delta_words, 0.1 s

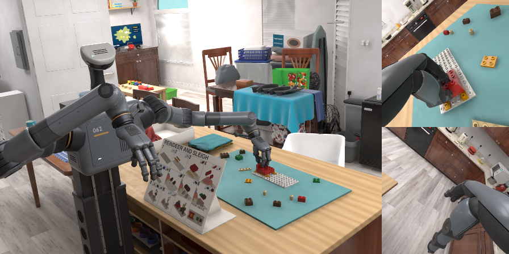R -171 453 1074, 0 100 0, 63 0 -78, 96, tips 17 -13 122, 29 106 123, 6 107 125, -18 107 121. L 294 801 1850, 0 100 -7, -58 6 82, 10, tips 16 -33 123, 25 -59 125, 6 -59 123, -14 -43 56. Base. Camera 862, -2 30 95, 100 8 0

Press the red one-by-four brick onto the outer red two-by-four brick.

R right 5 away 1 tipaway 0 L down 10 away 1 tipleft 1 close 10t505472488i499516494m500511495r500500500
